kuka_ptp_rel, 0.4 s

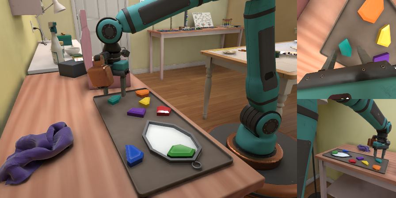R joints 35 10 101 0 69 -61, 614 -387 42, 0 0 -100, -44 90 0, 63. Camera 1039 199 326, -66 -63 -40, -69 73 -1

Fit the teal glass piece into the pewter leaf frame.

PTP_REL {A1 -0.04, A2 0.30, A3 0.20, A4 0.01, A5 -0.45, A6 0.29}
